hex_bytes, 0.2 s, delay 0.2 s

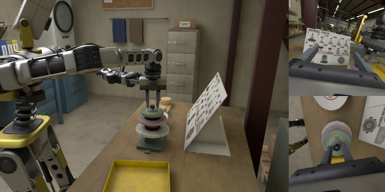R 33 351 922, 0 100 0, 100 0 2, 31. L 11 293 1135, 91 -5 -42, -42 0 -91, 110. Base. Camera 544, 0 32 95, 100 1 0

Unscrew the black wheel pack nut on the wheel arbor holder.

8018057FE7F77FED8BB7D800800800800800800000800800800
